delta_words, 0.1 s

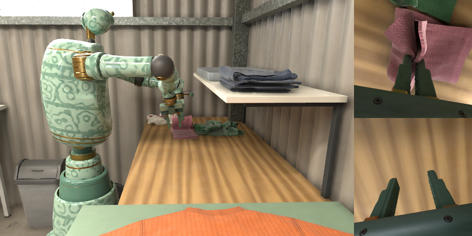R -11 350 1309, 17 97 15, 98 -17 3, 45. L 30 378 1578, 15 99 -3, 13 -5 -99, 8. Base. Camera 1229, 0 23 97, 100 0 0

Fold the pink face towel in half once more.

R right 0 tipaway 0 L right 3 down 3 near 27 tipaway 1 ccw 1 close 4 B500500500
